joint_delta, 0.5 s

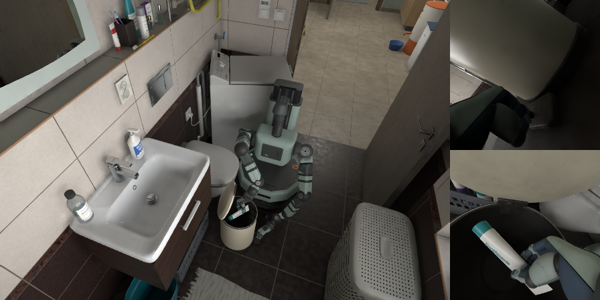R joints 122 -6 41 91 58 -24 124, 515 -81 332, 46 22 -86, -40 -81 -42, 11, tips 12 24 105, 17 49 105, 4 47 106, -11 45 102. L joints 47 19 51 57 -38 18 -103, 501 63 25, 42 -15 -90, -69 59 -42, 0, tips 18 -37 68, 15 -40 104, 5 -37 62, -8 -34 56. Torso joints 150. Camera 1438 140 1901, -65 -24 -72, -36 93 1

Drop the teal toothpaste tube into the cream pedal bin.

R500500500499500499499509t500496500i500507500m500508500r500509500 L489488501470510492508500t501499500i498485502m500500500r500500500 T499
